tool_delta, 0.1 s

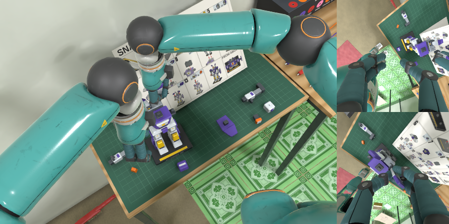R -100 639 401, -2 100 6, 23 -5 97, 0, tips 0 -7 145, 12 8 146, -12 2 144. L -122 563 233, -1 100 1, 8 -1 100, 30, tips 0 24 146, 12 -23 147, -12 -23 147. Base. Camera 898, -11 88 47, 99 12 0

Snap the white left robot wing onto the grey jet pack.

R502497507501505507500t500508496i500488495m500496498 L500500500500500500500t500500500i500500500m500499500 B500500500
